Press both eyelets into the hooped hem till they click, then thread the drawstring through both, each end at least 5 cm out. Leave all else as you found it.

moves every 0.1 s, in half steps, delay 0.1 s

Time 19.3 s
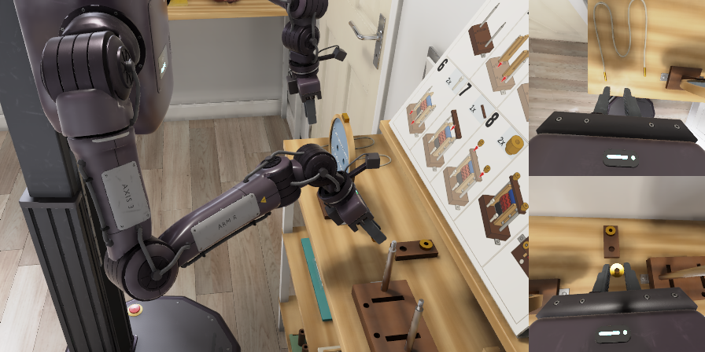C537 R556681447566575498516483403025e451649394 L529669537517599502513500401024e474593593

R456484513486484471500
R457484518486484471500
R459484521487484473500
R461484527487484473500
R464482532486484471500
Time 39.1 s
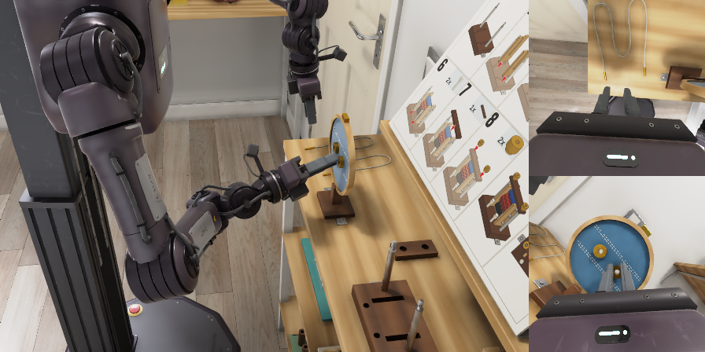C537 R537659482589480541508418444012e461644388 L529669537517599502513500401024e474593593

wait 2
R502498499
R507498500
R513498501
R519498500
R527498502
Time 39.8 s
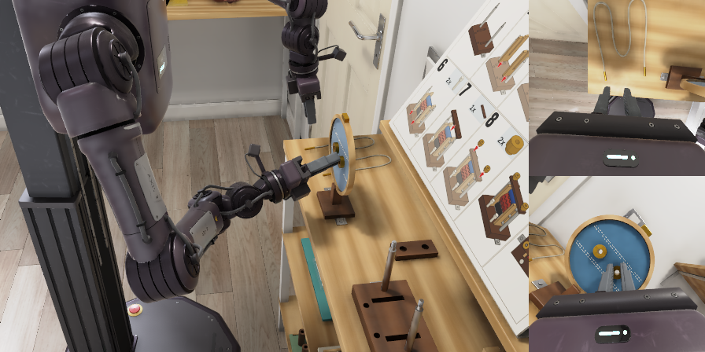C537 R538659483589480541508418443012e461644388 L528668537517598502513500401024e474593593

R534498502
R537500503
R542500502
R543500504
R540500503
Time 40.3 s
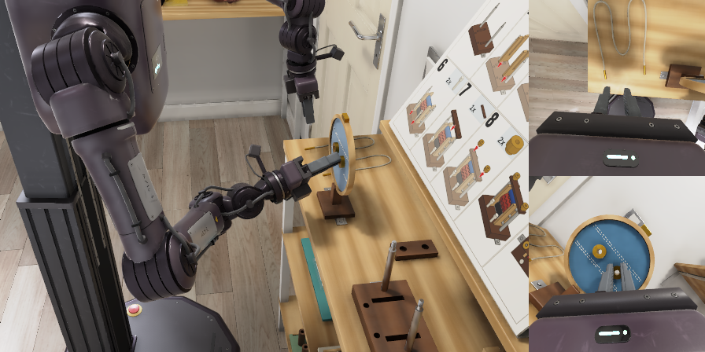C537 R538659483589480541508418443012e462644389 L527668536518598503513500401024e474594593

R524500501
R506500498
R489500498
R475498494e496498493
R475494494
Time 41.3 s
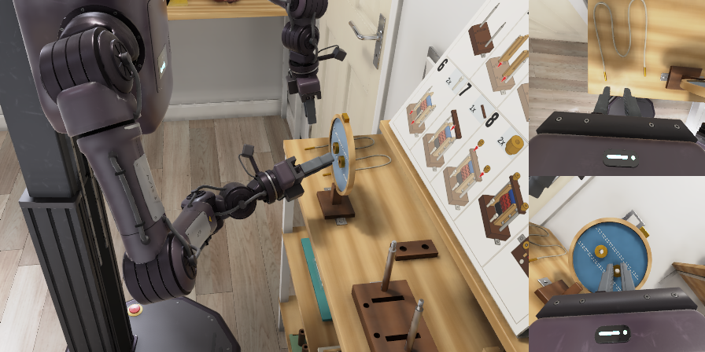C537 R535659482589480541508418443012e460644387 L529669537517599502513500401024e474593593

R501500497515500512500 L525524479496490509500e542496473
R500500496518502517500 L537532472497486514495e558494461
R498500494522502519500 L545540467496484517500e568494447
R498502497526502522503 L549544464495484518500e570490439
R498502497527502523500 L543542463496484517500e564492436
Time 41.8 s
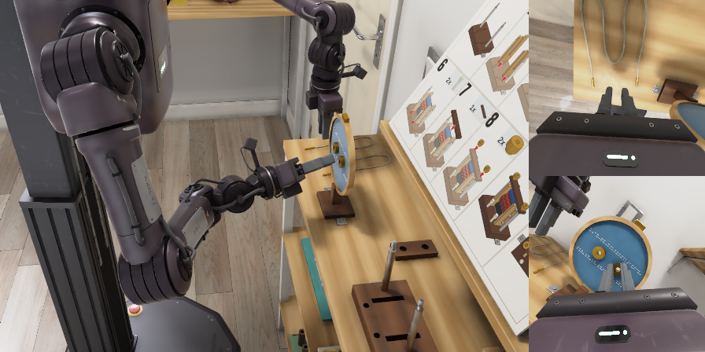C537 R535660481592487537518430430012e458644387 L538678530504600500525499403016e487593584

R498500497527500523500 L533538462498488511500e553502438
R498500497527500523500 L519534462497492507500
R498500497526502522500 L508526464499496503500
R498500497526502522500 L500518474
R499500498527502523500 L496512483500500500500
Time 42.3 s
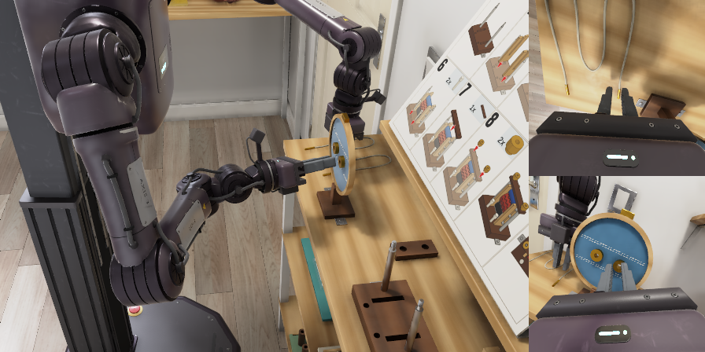C537 R535660481594499534530456415015e455645387 L546688520495600498533500406016e499594570

R497500499525500524500
R499500498524500523500
R499502498526502522500
R498502497527502523503
R496500498527500523500
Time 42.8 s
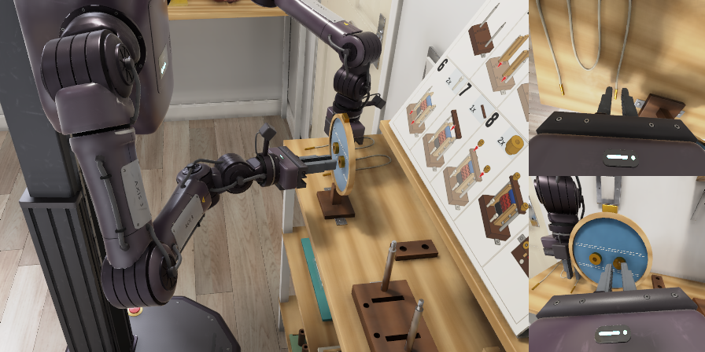C537 R535661481593512534536486408015e453645386 L545689519495600498533500406016e500595569

R497498499526502522500e502494489
R497500499527502523500
R497500499527502523500
R497502499526500522500
R496502500526500522500
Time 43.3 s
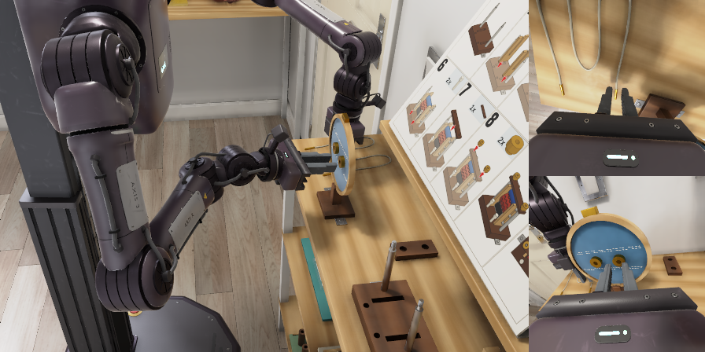C537 R535661481590524537534518408018e451644383 L545689519495600498533500406016e500595569

R497500499525502524500
R497498499525502524503
R496500500527500523500
R496500500526500522500
R497500499526502522500
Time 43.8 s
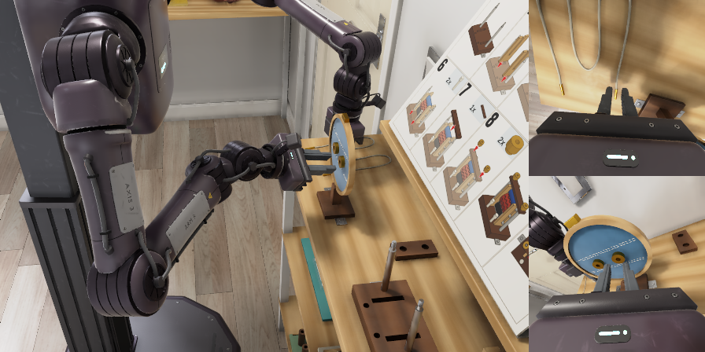C537 R535662481584533544526547415021e450642379 L545689519495600498533500406016e500595569

R496498500527502523500e505488482
R496500500524500523500
R497498499521500518500
R497498499516500514500
R496498500510500508500
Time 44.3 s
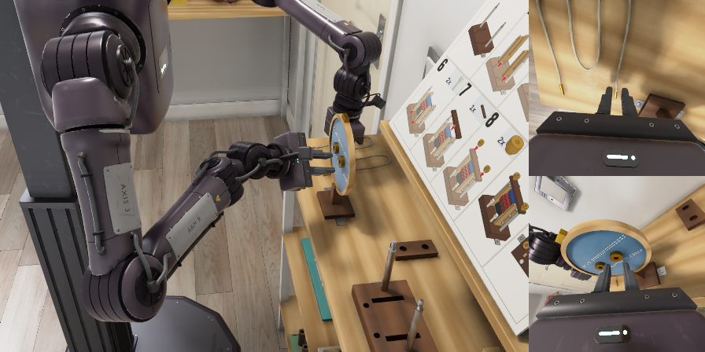C537 R534662481577539551513568428021e450639374 L545689519495600498533500406016e500595569

L497498499
R498500501503500501500
hold
R497498499500500500500
R497498499
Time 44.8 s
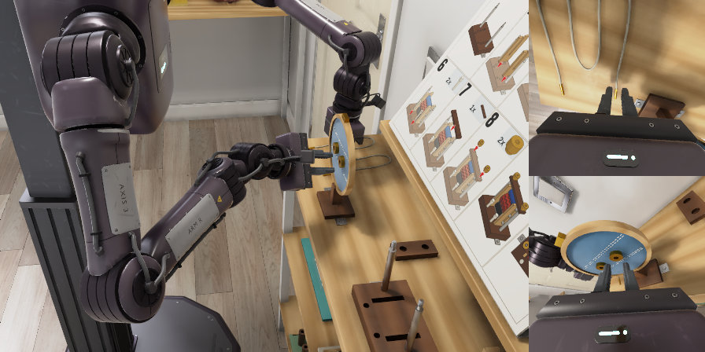C537 R534662481576539552511571431021e450639374 L545689519495600498533500406016e499595569

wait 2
L497498499
R497498502
L497498499
hold
R497500499 L497498499
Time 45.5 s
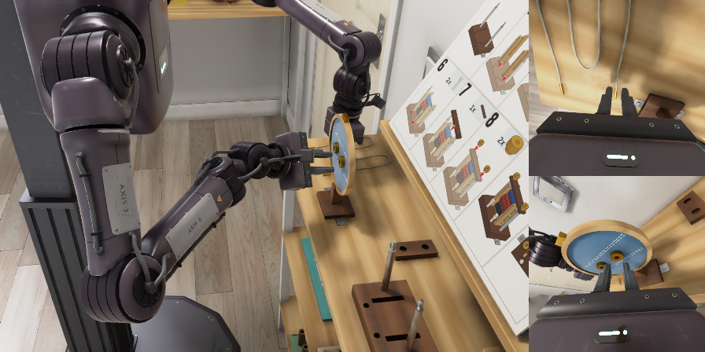C537 R534662481576539552511571430021e450639374 L545689519495600498533500406016e499595569

hold
L497502499
L496508498
L494518499
L494526499500502500500
L493528500
L494524499
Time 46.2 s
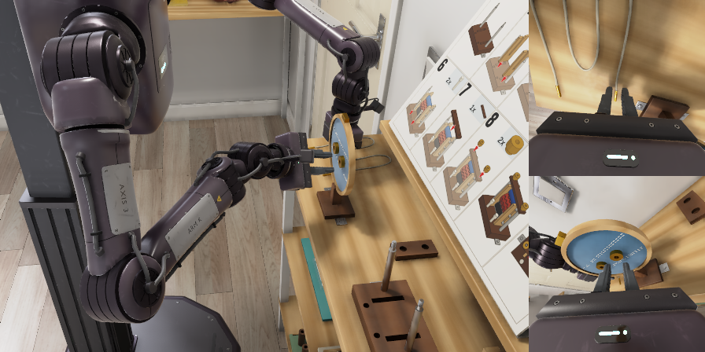C537 R534662481576539552511571430021e450639374 L544693519495600498533500405016e499597568

L496516498
L497510499
L497504499
L499502498
hold
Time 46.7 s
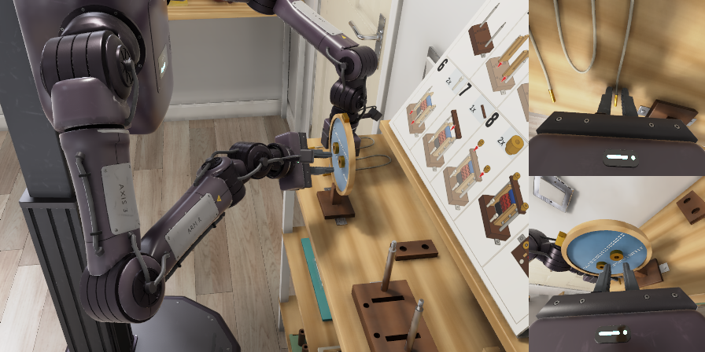C537 R534662481576539552511571430021e450639374 L544697519495600498532500405016e499599567

L499502498500500500484
hold
hold
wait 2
L497502502
hold
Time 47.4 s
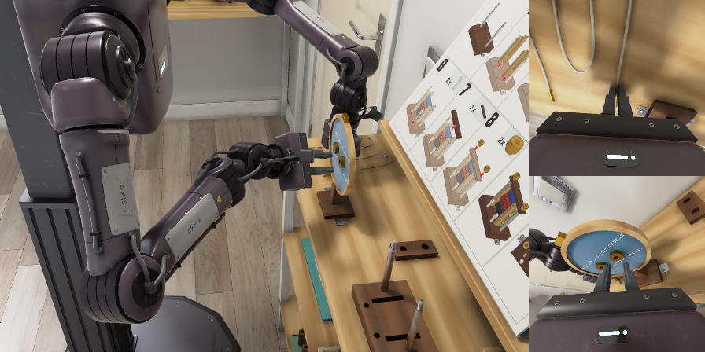C537 R534662481576539552511571430021e450639374 L544697518495600498532500405004e499599567

hold
L497496502
L498488501
L501472497497502499500
L502458492493504500500
L505448485487506501500
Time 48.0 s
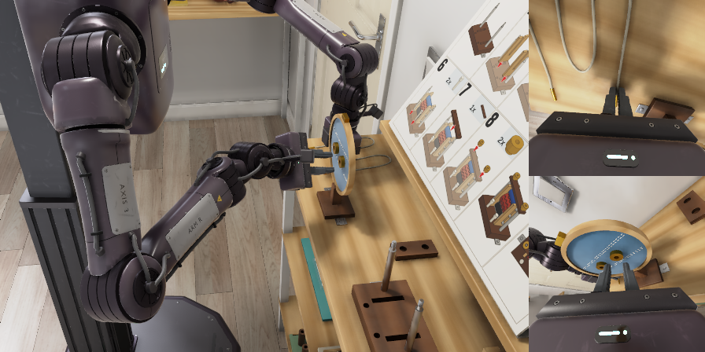C537 R534662481576539552511571430021e450639374 L544694518495600497532499405004e499598568

L508440476481510503500
L512436466476512503500e502478506
L515436460472512504500e505466504
L521440451472514504500e514468489
L526444441473514503500e522476474
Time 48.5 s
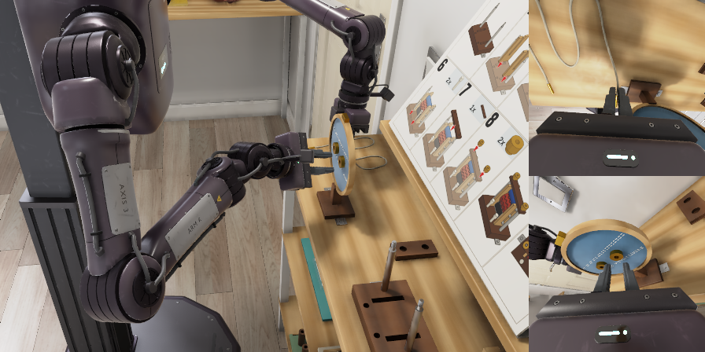C537 R534662481576539552511571430021e450639374 L547678511492597479523481405004e499591571

L530450429476512503500e527490457
L534454424479510501500e531494447
L528462425482508502500
L522470434487506501500
L512478448493504500500
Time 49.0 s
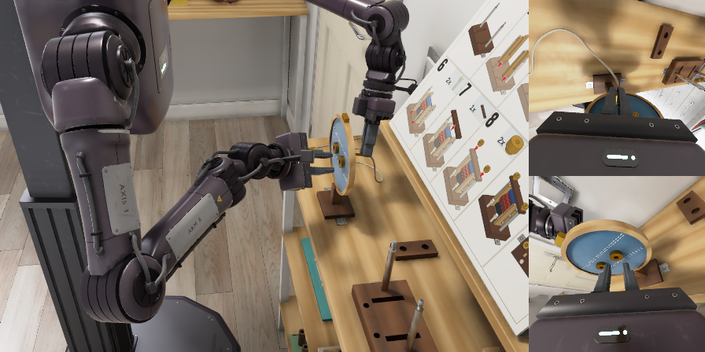C537 R534662481576539552511571430021e450639374 L556665492486590459514461409004e505587561

L500486460
L497494473497500499500
L496498486
L497498495
hold
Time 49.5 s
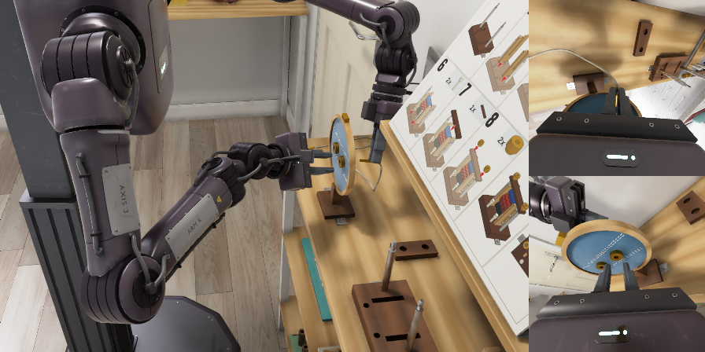C537 R534662481576539552511571430021e450639374 L558662482485588456512457410004e508587554

hold
hold
hold
R500498500 L491500501
R501498502501502497497 L486500500
R503498501500504496500 L479500501
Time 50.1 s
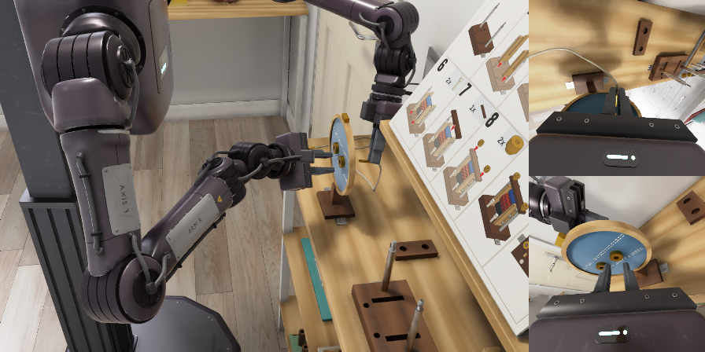C537 R535662481576539552511571430021e450639374 L557662482485589456512458410004e508587555

R503498501500506496500 L475498502
R504498502500506496500 L474500500
R506498501500506496500 L473500498
R506498501502506496497 L476500499
R506500501502506496496 L477498498
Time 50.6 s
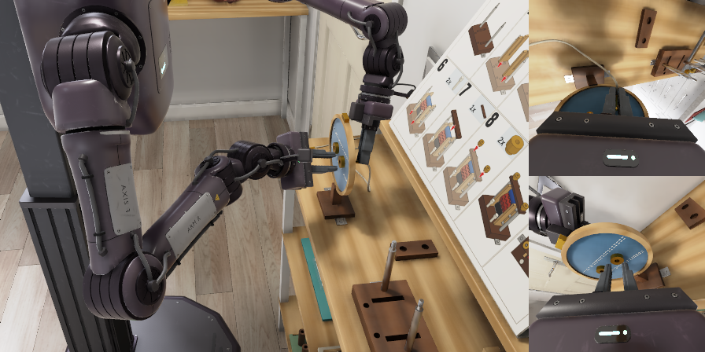C537 R536661481580536548510570430015e449641377 L551662482485589456512457410004e506589559

R506500501500506496500 L477496498
R504496502500504496500 L477496498
R503498501500504496500 L481498500
R503498501501504497500 L486498500
hold
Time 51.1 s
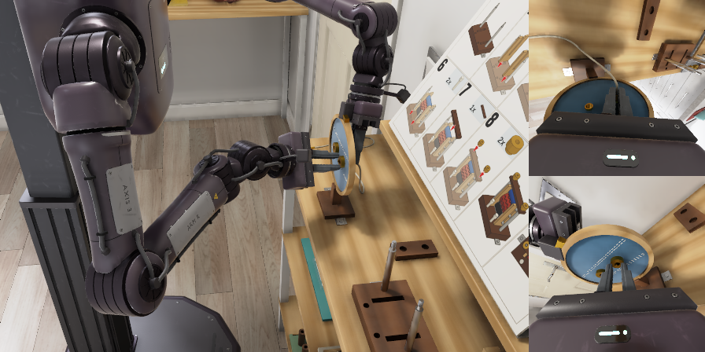C537 R538662482584532544510570430014e449643381 L546662482485589456512457410004e504590563

hold
hold
R499500498500500500486
hold
R500498500
hold
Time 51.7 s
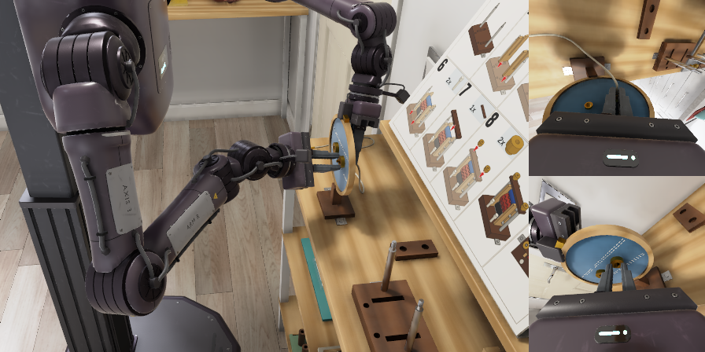C537 R538661482584532544509571430014e449643381 L546662481485588456512457410004e504590563

hold
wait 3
L497500499500500500511
hold
hold
hold
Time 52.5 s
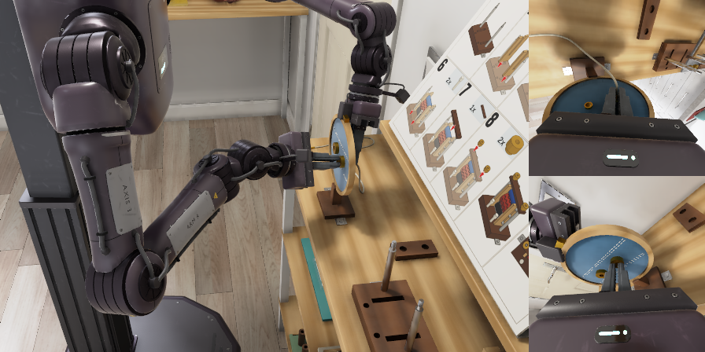C537 R538661482584533544509571430004e449643381 L546662481485589456512458410011e504590563

R498498501 L498496501
R496498500 L502492503
R490498499 L505488511e503484501
R485500498 L505486523503500501500e500480504
R482500497 L504488540506498498500
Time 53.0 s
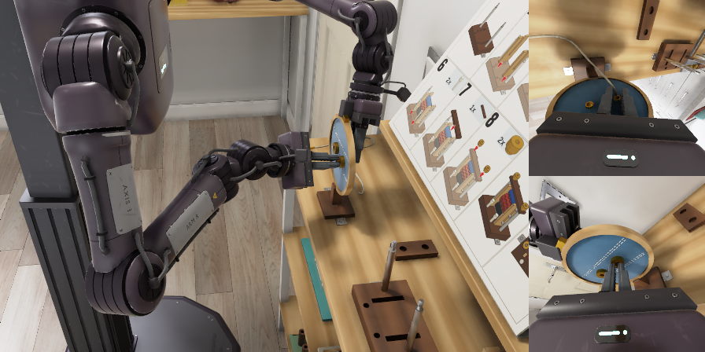C537 R537661482584532544509571430005e448643381 L546661482485589456512457410015e504589564

R477500498 L502498563511494498500
R476502499 L499508581513494499500e480476532
R477510498 L496514590513494499500e482474535
R477518498 L495518596515492498500e479486537
R477526498 L494520599518492498500e474490533
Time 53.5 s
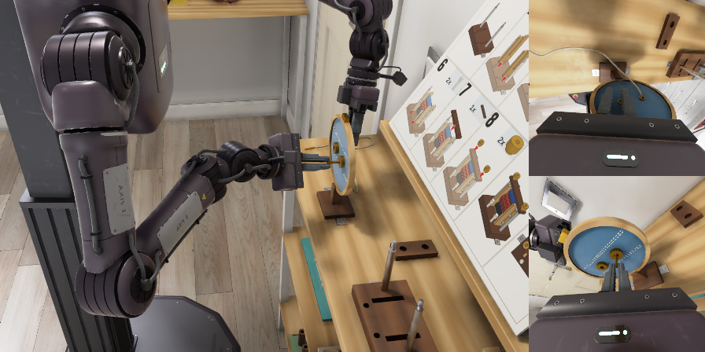C537 R532662481584532544509571430005e445643380 L547661501488593464516466407015e499583572

R479532497 L493520594518492498500e479478527
R483532496 L487528588516492499500e481484526
R488534496 L480538581518490498500
R496534498 L475546573518490498500
R502536499 L470554564518492498500
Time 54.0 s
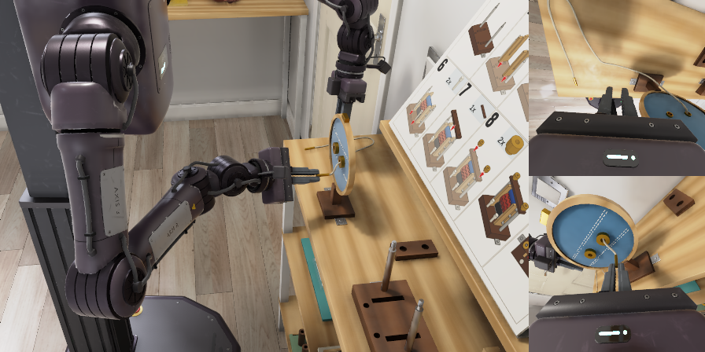C537 R528671481584532544509571430005e442643379 L545669526492597479524481405015e492581581

R504536500 L468556561519492497500
R506534501e510504508 L467556556518492498500
R506530501e511504507 L471550552515492498500
R504524500e507502507 L476540541513494499500
R502516499 L484524527511496498500
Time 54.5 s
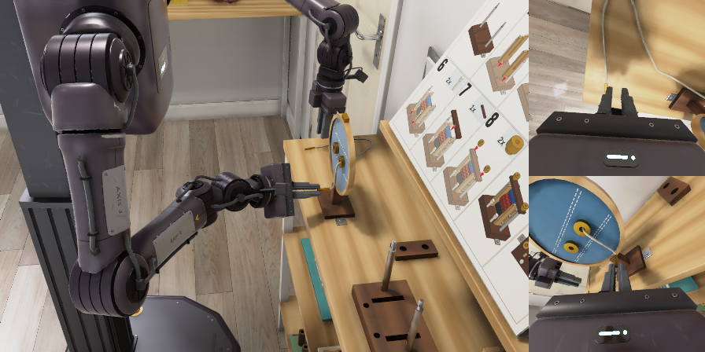C537 R529681481584532544509571430005e443645382 L537685543494600494531496405015e486585587

R501508497 L490514514506496498500
L495504503
L497498499500500500500
hold
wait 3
R498500497 L501498497
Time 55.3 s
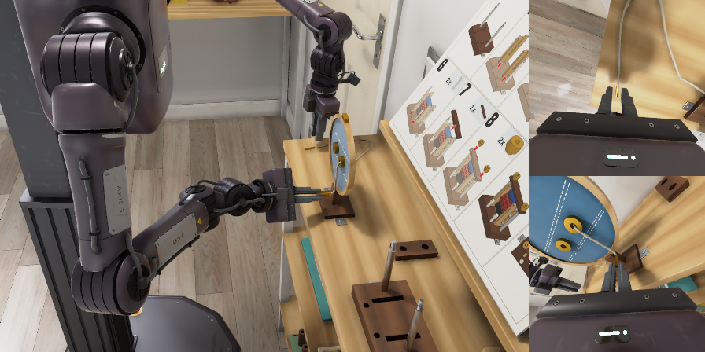C537 R530683481584532544509571430005e443645382 L534689548495600499533500406015e485586587

hold
hold
hold
R497498499500500500517
hold
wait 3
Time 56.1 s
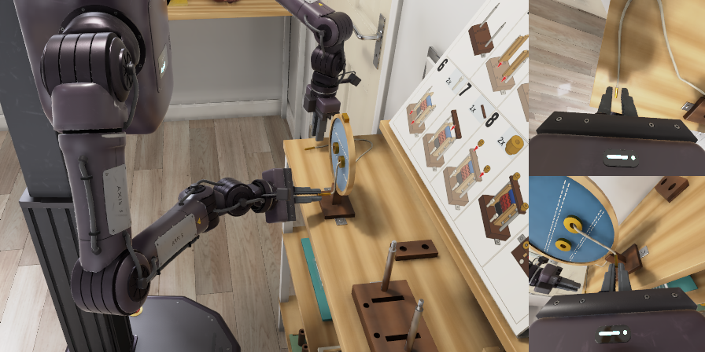C537 R530683481584533544509571430012e443645382 L535689547495600499533500406015e485586587

hold
hold
hold
hold
hold
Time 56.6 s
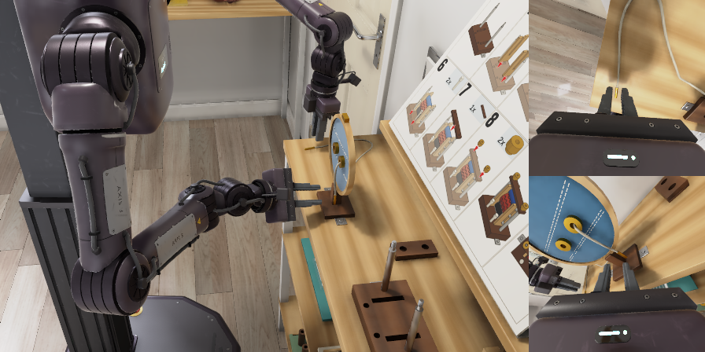C537 R530683481584533544509571430022e443645382 L535689547495600499533500406015e485586587

hold
hold
hold
hold
hold
